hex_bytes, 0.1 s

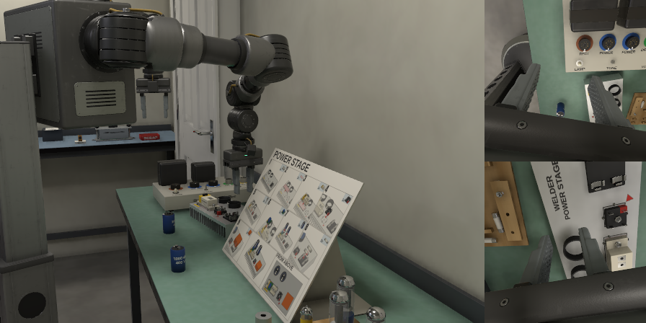R 0 381 1505, 0 100 0, -87 0 -49, 33. L -294 178 1730, 0 100 0, 100 0 9, 60. Base. Camera 490, 0 19 98, 100 1 0

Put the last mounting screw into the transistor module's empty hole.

88A71A856800800800B2380080080080080080074E800800800
